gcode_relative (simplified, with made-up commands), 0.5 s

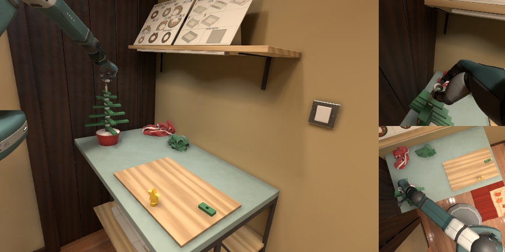R 403 586 384, -20 50 -84, 93 36 0, 12, tips 15 28 124, 15 64 125, 7 45 63. Base. Camera 413 -659 520, 35 88 -30, 93 -35 8

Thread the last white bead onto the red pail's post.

G91 G1 X-4.1 Y7.8 Z-1.8 A0.3 B0.1 C0.7 S0.0
